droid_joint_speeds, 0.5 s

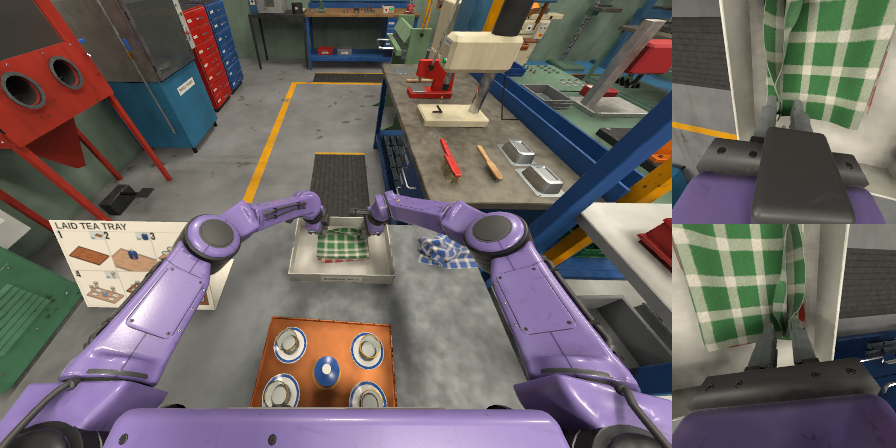R joints 88 13 50 51 111 46 -83, 665 -107 852, 23 24 -95, 96 12 26, 24. L joints 86 2 47 42 -39 -49 -58, 668 51 853, 22 -21 -95, -96 14 -25, 23. Torso joints 830. Base. Head 0 50. Camera 127 0 1542, 64 0 -77, 0 -100 0

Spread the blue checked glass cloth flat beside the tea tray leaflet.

[0.12, 0.02, -0.11, 0.14, -0.10, -0.32, 0.28, 0.75, 0.10, 0.02, -0.08, 0.12, -0.18, 0.30, 0.02, 0.75, 0.002, 0.000, 0.000, 0.000, 0.00, 0.00]
